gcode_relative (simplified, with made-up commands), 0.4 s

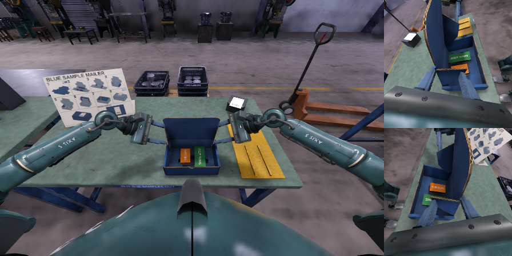R 460 -103 185, 19 78 -60, 86 16 48, 54. L 459 114 183, 22 -77 -59, -86 13 -48, 54. Base. Head 0 46. Camera 108 0 585, 70 0 -72, 0 -100 0

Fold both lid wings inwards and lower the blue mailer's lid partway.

T1 G91 G1 X-28.4 Y-3.6 Z-46.5 A0.0 B0.0 C0.0 S53.7
T2 G91 G1 X-27.5 Y2.7 Z-46.8 A0.0 B0.0 C0.0 S54.0
